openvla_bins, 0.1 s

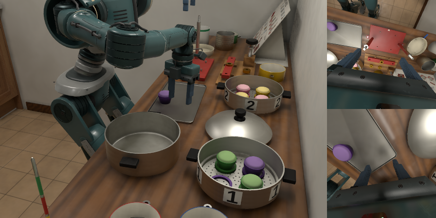R 55 -39 1035, -4 90 43, 76 31 -57, 63. L 108 -434 1289, 0 87 49, 32 -46 83, 110. Base. Camera 552, 0 -87 -49

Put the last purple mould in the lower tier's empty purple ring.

119 119 145 131 142 133 145 128 128 128 128 128 128 255 128 128 128
